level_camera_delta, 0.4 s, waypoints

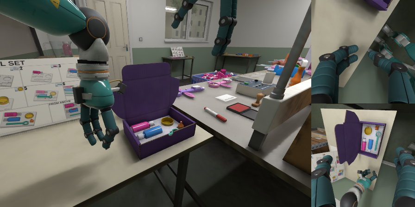R 98 -23 351, -25 91 34, 57 42 -70, 126, tips 0 -75 146, 12 74 147, -12 74 147. L -131 209 240, -3 99 -13, 81 -6 -59, 20, tips 0 19 145, 12 -18 147, -12 -18 147. Base. Head -20 25. Camera 321, 0 42 91, 100 0 0

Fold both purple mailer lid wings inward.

R504493521518480479500i500500500m500500500 L500498501500500500501t500500500i500499501m500501500 B500500500
